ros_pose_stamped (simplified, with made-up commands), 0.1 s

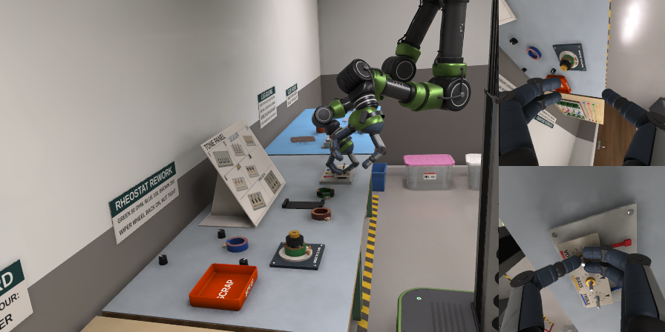R 440 30 27, 0 0 -100, 98 -17 0, 2, tips 0 -10 129, 12 9 131, -12 9 131. L 345 558 229, 31 39 -87, -94 24 -23, 56, tips 0 37 134, 12 -36 136, -12 -36 136. Base. Camera 213 1723 572, 32 -91 -28, -95 -31 -9
right_pose: {position: {x: 0.4398, y: 0.0301, z: 0.0270}, orientation: {x: -0.766, y: -0.643, z: 0.000, w: 0.002}}
right_gripper: {position: 0.0016}
right_thumb: {thumb_x: 0.0000, thumb_y: -0.0098, thumb_z: 0.1286}
right_index: {index_x: 0.0115, index_y: 0.0086, index_z: 0.1308}
right_middle: {middle_x: -0.0115, middle_y: 0.0093, middle_z: 0.1308}
left_pose: {position: {x: 0.3448, y: 0.5575, z: 0.2294}, orientation: {x: -0.614, y: 0.747, z: 0.054, w: 0.252}}
left_gripper: {position: 0.0557}
left_thumb: {thumb_x: 0.0000, thumb_y: 0.0369, thumb_z: 0.1344}
left_index: {index_x: 0.0115, index_y: -0.0358, index_z: 0.1356}
left_middle: {middle_x: -0.0115, middle_y: -0.0361, middle_z: 0.1362}
base: {forward: 0.0000, left: 0.0000, turn_left: 0.000}

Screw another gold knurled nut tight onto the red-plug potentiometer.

right_pose: {position: {x: 0.4394, y: 0.0294, z: 0.0244}, orientation: {x: -0.794, y: -0.608, z: 0.001, w: 0.002}}
right_gripper: {position: 0.0005}
right_thumb: {thumb_x: 0.0000, thumb_y: -0.0071, thumb_z: 0.1278}
right_index: {index_x: 0.0115, index_y: 0.0060, index_z: 0.1295}
right_middle: {middle_x: -0.0115, middle_y: 0.0064, middle_z: 0.1292}
left_pose: {position: {x: 0.3451, y: 0.5576, z: 0.2293}, orientation: {x: -0.614, y: 0.746, z: 0.053, w: 0.252}}
left_gripper: {position: 0.0551}
left_thumb: {thumb_x: 0.0000, thumb_y: 0.0363, thumb_z: 0.1343}
left_index: {index_x: 0.0115, index_y: -0.0357, index_z: 0.1357}
left_middle: {middle_x: -0.0115, middle_y: -0.0360, middle_z: 0.1362}
